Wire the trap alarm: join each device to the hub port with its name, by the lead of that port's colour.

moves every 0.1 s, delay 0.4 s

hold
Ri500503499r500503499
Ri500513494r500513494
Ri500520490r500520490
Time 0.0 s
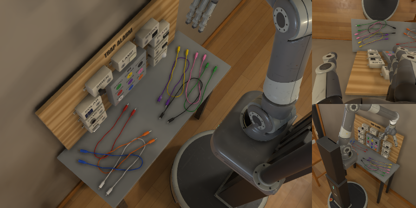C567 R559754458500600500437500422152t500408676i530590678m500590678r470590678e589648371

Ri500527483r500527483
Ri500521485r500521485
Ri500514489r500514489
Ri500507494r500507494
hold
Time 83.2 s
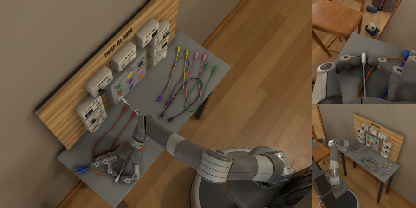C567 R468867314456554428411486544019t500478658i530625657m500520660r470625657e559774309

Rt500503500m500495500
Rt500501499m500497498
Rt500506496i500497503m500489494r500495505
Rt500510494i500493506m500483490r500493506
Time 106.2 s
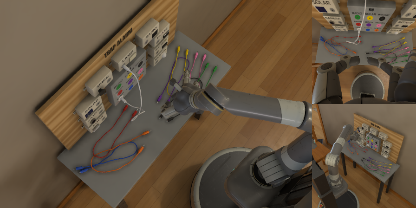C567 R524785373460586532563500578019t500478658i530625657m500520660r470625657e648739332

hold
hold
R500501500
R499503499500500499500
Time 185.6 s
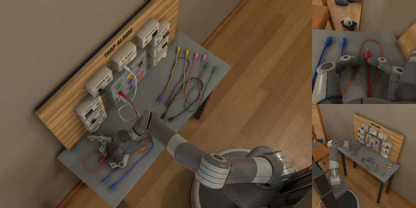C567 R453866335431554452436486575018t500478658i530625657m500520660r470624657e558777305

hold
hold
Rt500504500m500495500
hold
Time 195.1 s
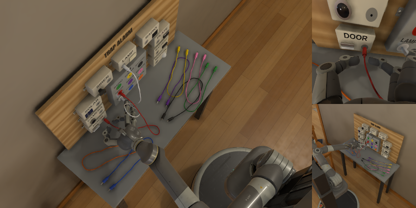C567 R459853372431539561562490578022t500477658i530623659m500521660r470625657e568804256

R500499502t500505500i500502498m500495500
R500499503
R500499502m500495500
Rt500504500i500502498m500495500
Rm500495500
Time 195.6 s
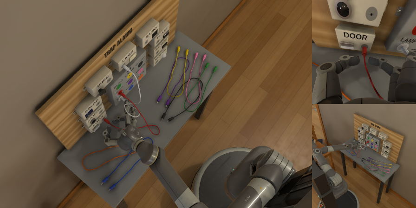C567 R459854372431539561562490578022t500477658i530623659m500521660r470625657e568805256

Rt500504500m500495500
Rt500504500m500495500
Rt500504500m500495500
R499500501t500505500m500495500
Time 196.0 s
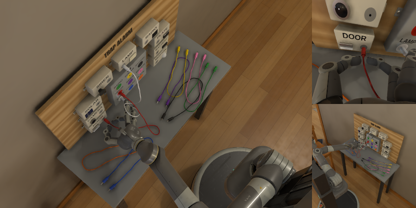C567 R459853373431539561562490577011t500481658i530622659m500516660r470625657e568805256

R496500503t500505499m500495500
R494500505t500501499m500499499
R492499506t500506496i500501499m500490494r500496503
R491500507t500511493i500498502m500481488r500493506
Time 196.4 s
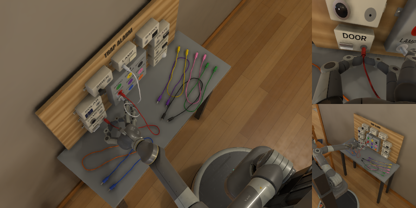C567 R459853373431539561562490577002t500485659i530622660m500510660r470625657e568805256

R491500509t500515491i500494505m500475484r500493506
R491501509i500492506r500492506
R491499508t500514492i500492506r500492506
R490499509i500493505r500492506
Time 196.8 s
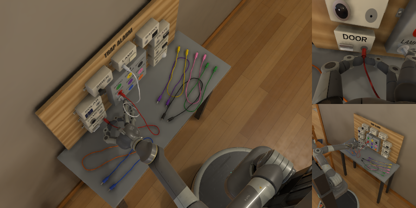C567 R458853373431539561562489578001t500486657i530621660m500511660r470624658e567805257

Ri500493505r500492505
R492499507m500475485r500492505
R494499506i500497502r500492505
R497499504i500500499r500492505
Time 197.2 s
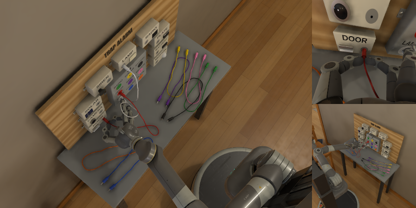C567 R457853374431539561562489578001t500487657i530613667m500511660r470614665e566805258

R499499502
R499499502i500499501r500496502
Ri500493504
Ri500494503
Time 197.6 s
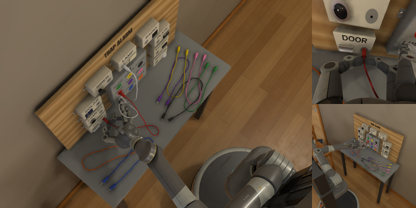C567 R457853374431538561562489578001t500486657i530607671m500511659r470605671e566806258

Ri500501499r500498500
hold
Rr500497501
hold
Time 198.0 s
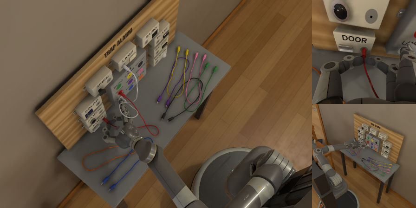C567 R457853374431538561562489578001t500486657i530606671m500510660r470598675e566805258

hold
R499500502
R500500501t500509494i500509494m500483489r500508496
Rt500499498i500517488m500497496r500520489
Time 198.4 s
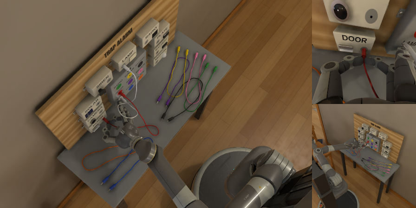C567 R457853374431539561562489578001t500486657i530602674m500511660r470595676e566805258

Rt500493501i500515489m500508499r500520488
R500500500t500492501i500518486m500510500r500516489
R503499498t500492502m500511502r500514489
R510497490499500499500t500495501m500505501
R518494480t500498500m500501500
R523490467498500498500
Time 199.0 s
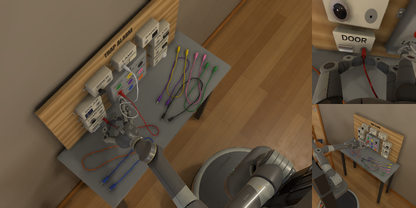C567 R457853374431539561562489577003t500485657i530613667m500511659r470611667e566805258

R523490460497500496500t500501500m500499500e540448495
R516492469496500495500e533446508
R507497481497500496500e521450522
R503498488498500496500e515446536
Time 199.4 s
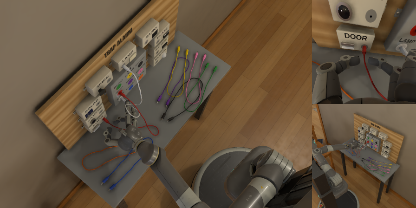C567 R461852370431540561562490578020t500478658i530623658m500520660r470624657e571802255

R503497488497500497500e514445545
R502496487497499497500
R502496487498499497500
R503496487497500497500
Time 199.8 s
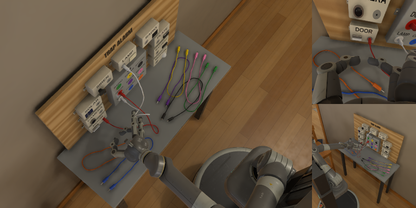C567 R468849356433546559561490578018t500478658i530624658m500520660r470625657e585782256

R503497487497500497500
R503497487497499496500
R504496479495496493500
R506494471493494490500
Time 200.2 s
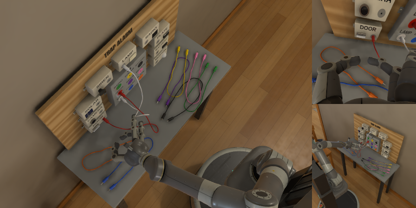C567 R469848351435551557560489579018t500479658i530624658m500520660r470625657e590761274

R507492468492492488500
R505493466492487487500
R504494466492482486500
R504495467494479488500
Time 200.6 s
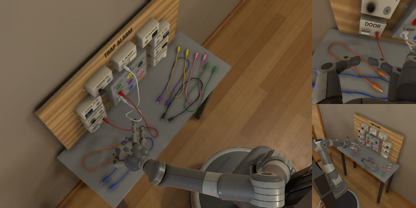C567 R471847343438558552558489581018t500479658i530624658m500520660r470625657e595752289

R504500471497477493500
R504504474498475498500
R503506481499477500500
R502506489500484500500
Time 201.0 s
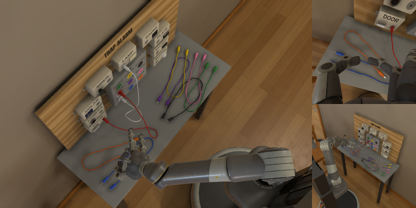C567 R474844328442574534540489591018t500479658i530624658m500520660r470625657e600745306

R501506493500489500500
R501505495499490501500
R501504497499491501500
R501504496500491500500
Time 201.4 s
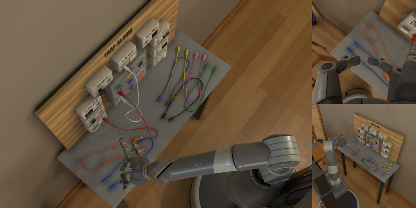C567 R475844317439578512505489599018t500479658i530624658m500519660r470625657e604743314

R501505494500491500500
R501505495499491500500
R500504496499491501500
R499505497499490502500
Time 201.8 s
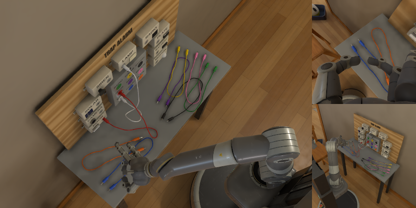C567 R476846314437577502490489599018t500479658i530624658m500519660r470625657e604742320

R499507497499489502500
R499507498499489502500
R499507498499489502500
R498507498499489502500
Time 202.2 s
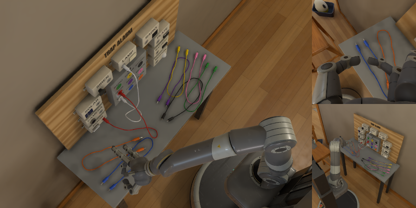C567 R476848312437577494477488597018t500479658i530624658m500519660r470625657e603743329

R498507498499489503500
R497508499498489504500
R497510501496489506500
R495512503494488509500
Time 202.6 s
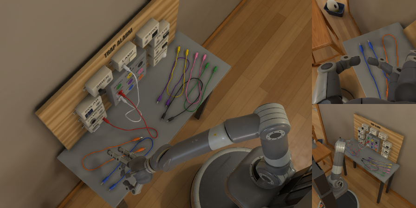C567 R476851310436575483461488591018t500479658i530624658m500519660r470625657e601746341

R495512504494488510500
R495511505493489509500
R495510504493491509500
R495509505494493507500
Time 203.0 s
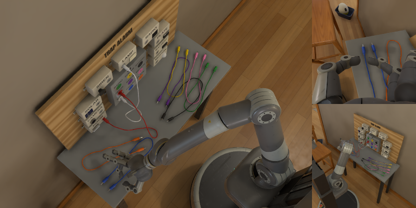C567 R474854309436571470447487584018t500479658i530624658m500519660r470625657e598753358

R497505502497496504500
hold
hold
hold
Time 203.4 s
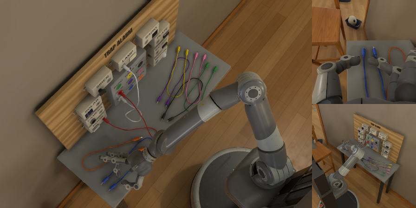C567 R472859311433558453436486575018t500479658i530624658m500519660r470625657e595772383

hold
hold
R496505496
R491510491
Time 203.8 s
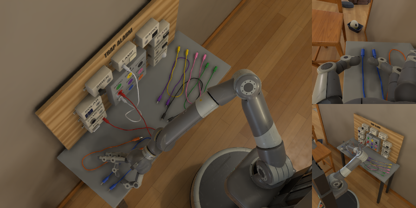C567 R471860311433554450434486574018t500479658i530624658m500519660r470625657e595779390

R487513488
R486514487
R488512490
R492509493
R497504497500500500500
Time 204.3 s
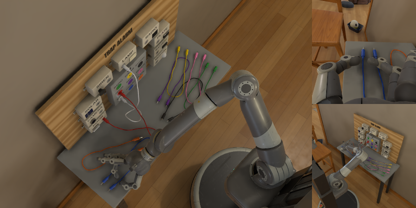C567 R469862309433554449434486573018t500479658i530624658m500519660r470625657e592779388

R499501499
Rr500499501
hold
Rt500504500i500501499m500496500
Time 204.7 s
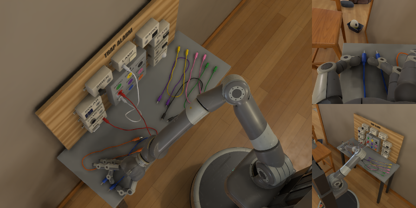C567 R464867305433554449434486573018t500479658i530624658m500519660r470625657e584781384

Rt500505500m500495500
Rm500495500
Rt500504500m500495500
Rt500503500m500495500
Rt500504500m500498500
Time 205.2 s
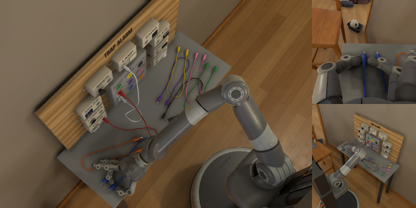C567 R464868305433554449434486573016t500479658i530624658m500519660r470625656e584781384

Rt500501499m500496498
Rt500506496i500499501m500488494r500495504
Rt500510493i500495504m500481489r500493506
Rt500512493i500491507m500480488r500493506
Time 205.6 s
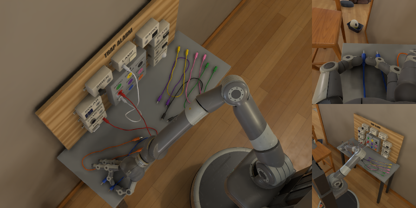C567 R464868305433554449434486573006t500484658i530623659m500513660r470625656e584781384

Ri500492507r500492506
Rt500513492i500492506m500480487r500492506
Ri500492505r500492506
Ri500495503r500492506
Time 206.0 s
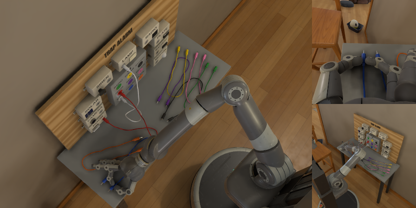C567 R464867305433554450434486573006t500484659i530619662m500513661r470623659e584781384

hold
Rt500515491m500476485r500492506
Rt500518488m500471480
Rt500519487i500505497m500470479r500492506
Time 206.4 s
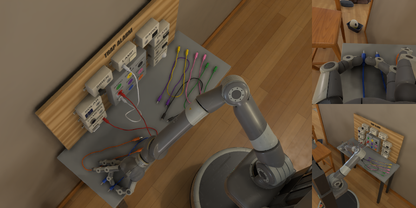C567 R464867305432554450434485573006t500484659i530606672m500513661r470619661e584781384

Rt500520487m500470478
Rt500520486r500492506
hold
hold
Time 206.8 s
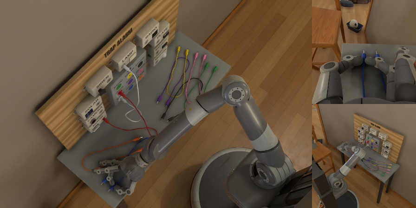C567 R464867305432554450434485573005t500484659i530603674m500513661r470617663e584780383

hold
hold
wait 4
Re500511509
Re500512510
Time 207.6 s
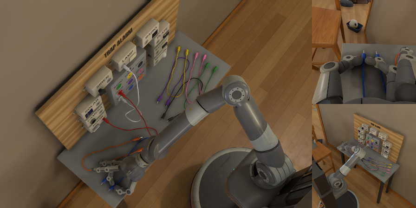C567 R464867305432554450434484573005t500484659i530607671m500513661r470616664e584780383

Re500514512
Re500518515
Re501524520
Re502532526
Re502540531
Re502548534
R498500502498503500500e503543529
R501492502497505499500r500492505e506511510
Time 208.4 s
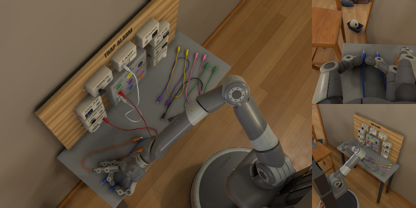C567 R464867304433554450433485573005t500484659i530607671m500513661r470617664e584781384

R504484502497507498500r500492505
R506477507498511499500r500492505
R508474513499516499500t500519487m500471479r500492505
R509471516499519500500t500520486m500470478r500492504e515498508
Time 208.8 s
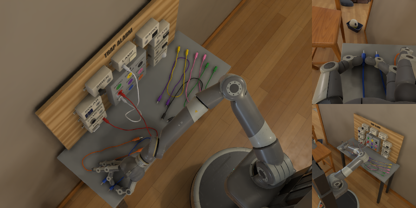C567 R464867305432554451434484574005t500484659i530607671m500513661r470613666e585794393

R512469521499523500500e516490504
R516469529499527500500e518477496
R520470535499529500500r500496502e521466488
R522472538499529500500e523459481
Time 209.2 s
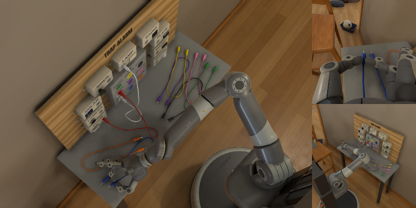C567 R466858308426555461447487584005t500484659i530607671m500513661r470604672e591792396

R525475541499529500500e525458477
R528478544500527499500e528460476
R529481548500525499500e531464477
R531484549500523499500e533470480
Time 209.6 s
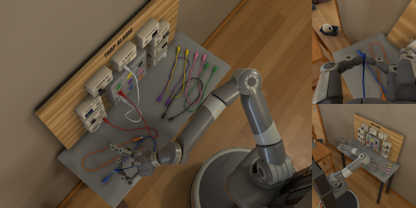C567 R473845321416554491483489598005t500484659i530608671m500513661r470597675e599783395

R533487550500520499500e535478484
R534490550500518499500e536484489
R535493552500516499500e536491495
R536497552500514499500e537498501
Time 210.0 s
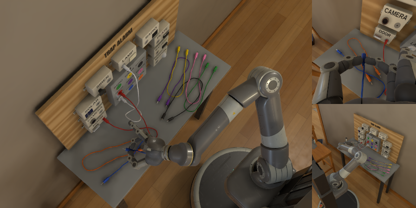C567 R485835341419554523522491597005t500484659i530608671m500513661r470595677e612767386

R536502553500512499500e538505506
R535507553500510498500e538511510
R527512554500507498500e531516513
R515518555500506498500t500519488m500471480r500499500e518518516
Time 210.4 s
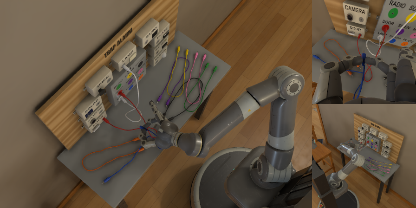C567 R499830363429555543547492588005t500484659i530608671m500513661r470595677e628760383

R493524549t500519487m500470479e495518519
R469526538501502499500t500518488m500473481e468518520
R455524527t500519486m500470478e453518518
R451519519t500520486m500469477e451519515
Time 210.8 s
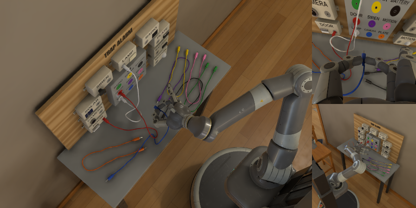C567 R514833387436556553559492580005t500484659i530608671m500513661r470595677e644765388

R458512514r500501500e460517510
R468506512e472513506
R481501507e484508504
hold
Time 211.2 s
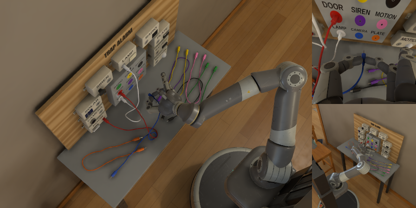C567 R503843405440557555562490578005t500484659i530608671m500513662r470594677e634774396

R498499500t500519487m500471479r500499500
R500499500t500516490i500498501m500476484r500497501
Rt500512492i500497502m500481488r500496502
Rt500511493i500499501m500483490r500497501
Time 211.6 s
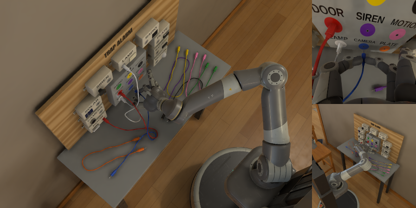C567 R489847410440557556562490578005t500484659i530608671m500513662r470595677e622780399

Ri500507495r500502499
Ri500507496r500517491
Ri500507495
Ri500506495r500517490
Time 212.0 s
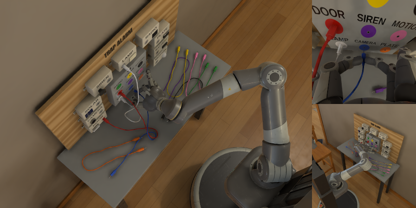C567 R489847410439557556562490578005t500484659i530604673m500513662r470592678e621780400

Ri500511492r500516489
Ri500513490r500516488
Ri500513490r500512491
Rr500508494
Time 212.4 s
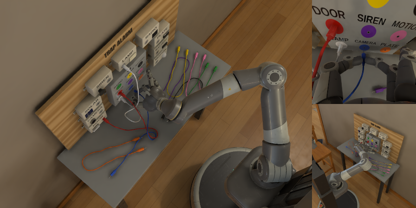C567 R489847410439557556562490578005t500484659i530609670m500513662r470604672e621780400

hold
hold
R499500501501501500500
R498500502
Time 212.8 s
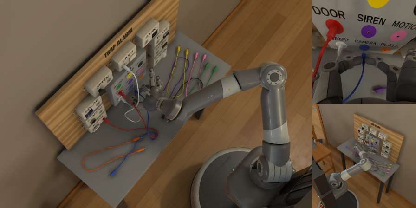C567 R489847410439557556562490578005t500484659i530622660m500513662r470622659e621780400

R497500502501501500500
R497500503
R497499502
R497499502
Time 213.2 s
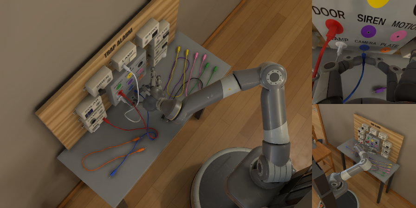C567 R489847410440556556563490577005t500484659i530626656m500513662r470625657e621780399

R497500503
R496500504
R496500504
R495500504
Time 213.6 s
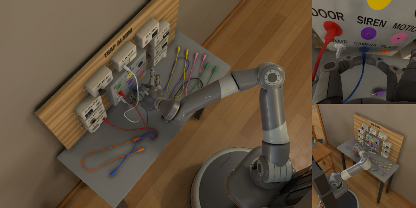C567 R487847411440556558563489577005t500484659i530626656m500513662r470625657e619780399

R496500504
hold
hold
R499501501
